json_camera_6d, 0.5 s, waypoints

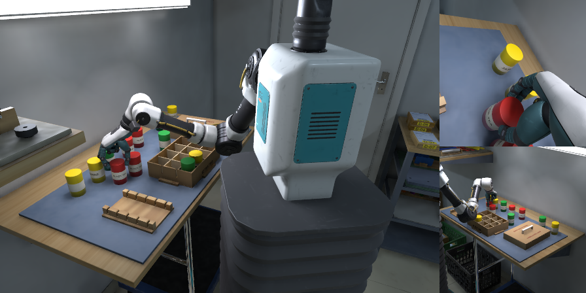R -356 58 1003, 0 88 47, -98 10 -18, 44, tips 15 17 124, 24 76 125, 6 75 125, -10 41 64, -21 39 58. Base. Camera 603, 1 -89 -46
{"arm": {"position": [-0.356, 0.058, 1.003], "rotation": [0.208, 0.457, -0.865, -0.978, 0.096, -0.184], "gripper": 0.044, "thumb": [0.015, 0.017, 0.124], "index": [0.024, 0.076, 0.125], "middle": [0.006, 0.075, 0.125], "ring": [-0.010, 0.041, 0.064], "little": [-0.021, 0.039, 0.058]}, "base": [0.000, 0.000, 0.000]}

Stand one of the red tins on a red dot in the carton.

{"arm": {"position": [-0.347, 0.036, 0.976], "rotation": [0.115, 0.461, -0.880, -0.993, 0.052, -0.103], "gripper": 0.029, "thumb": [0.016, 0.034, 0.121], "index": [0.023, 0.066, 0.124], "middle": [0.006, 0.066, 0.123], "ring": [-0.010, 0.040, 0.060], "little": [-0.021, 0.040, 0.054]}, "base": [0.000, 0.000, 0.000]}
